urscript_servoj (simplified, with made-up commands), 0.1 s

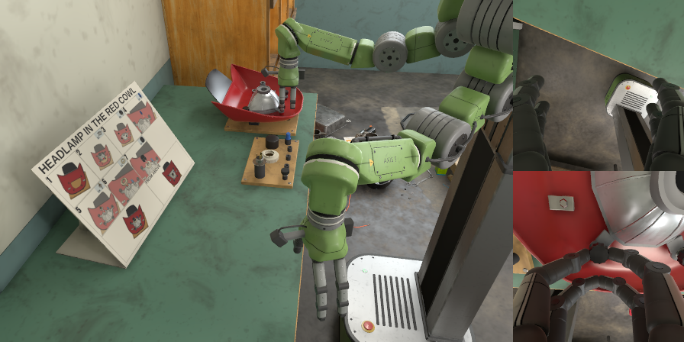R joints 8 -16 71 46 135 127 -148, 499 -260 56, 0 0 -100, 8 -100 0, 17, tips 18 -15 145, 18 17 145, -18 4 140, -18 -4 140. L joints 48 -17 80 47 56 -143 119, 362 506 125, 0 0 -100, 36 -93 0, 126, tips 18 74 147, 18 -74 147, -18 -74 147, -18 74 147. Torso joints 786. Base. Camera 386 979 730, 14 -78 -61, -99 -17 -2
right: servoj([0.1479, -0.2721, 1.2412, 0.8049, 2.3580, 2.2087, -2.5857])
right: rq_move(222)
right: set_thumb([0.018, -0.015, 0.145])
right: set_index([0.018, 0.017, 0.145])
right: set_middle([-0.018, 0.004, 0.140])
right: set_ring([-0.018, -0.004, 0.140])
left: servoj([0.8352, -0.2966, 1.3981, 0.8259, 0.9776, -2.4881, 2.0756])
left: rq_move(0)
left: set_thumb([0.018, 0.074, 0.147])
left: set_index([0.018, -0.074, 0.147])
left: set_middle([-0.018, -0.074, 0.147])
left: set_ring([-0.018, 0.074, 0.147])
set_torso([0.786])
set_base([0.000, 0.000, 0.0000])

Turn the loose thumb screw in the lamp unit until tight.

right: servoj([0.1370, -0.2622, 1.2005, 0.8572, 2.3446, 2.2366, -2.3036])
right: rq_move(252)
right: set_thumb([0.018, 0.027, 0.113])
right: set_index([0.018, -0.040, 0.093])
right: set_middle([-0.018, -0.038, 0.100])
right: set_ring([-0.018, 0.039, 0.101])
set_base([0.000, 0.000, 0.0003])
